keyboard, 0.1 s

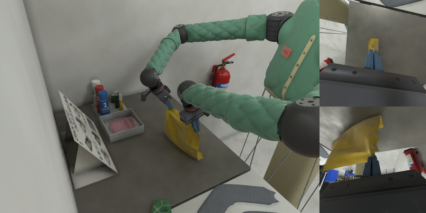R 78 638 982, 53 84 12, -40 13 91, 2. L 189 636 798, 29 96 4, -83 27 -49, 2. Base. Camera 838, 2 55 84, 100 -3 0

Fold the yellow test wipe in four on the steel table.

R> a13 f9 s7 x2 L> a11 f9 s7 x1
